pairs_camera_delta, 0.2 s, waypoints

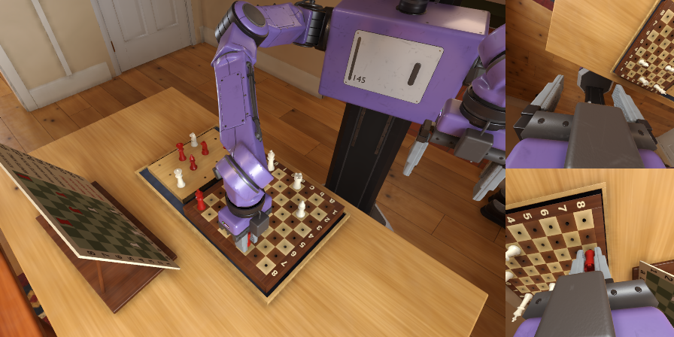R -13 148 644, 0 69 72, -70 51 -49, 19. L 307 14 498, 0 69 73, -87 -36 34, 94. Camera 640, 0 -69 -72

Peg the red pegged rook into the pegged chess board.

R: position x=-2 y=+0 z=+1 rotation rx=+0.0 ry=+0.0 rz=+0.0 grip=-19 | L: position x=+0 y=+0 z=+0 rotation rx=+0.0 ry=+0.0 rz=-0.1
